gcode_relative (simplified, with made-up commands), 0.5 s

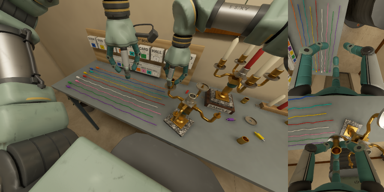R 455 74 229, -4 -2 -100, -58 -81 4, 19, tips 0 -17 145, 15 10 146, -15 10 145. L 343 226 308, 0 0 -100, -78 -63 0, 46, tips 0 31 146, 27 -16 146, -27 -16 147. Base. Camera 97 37 499, 61 30 -73, 44 -90 0

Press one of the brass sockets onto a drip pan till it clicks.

T1 G91 G1 X1.9 Y-0.6 Z-0.1 A0.0 B0.0 C0.0 S32.4
T1 M100 (thumb) 0.0 -1.0 1.1
T1 M100 (index) 1.0 0.1 1.1
T1 M100 (middle) -0.1 0.9 1.0
T2 G91 G1 X0.0 Y0.0 Z0.0 A0.0 B0.0 C0.0 S46.1
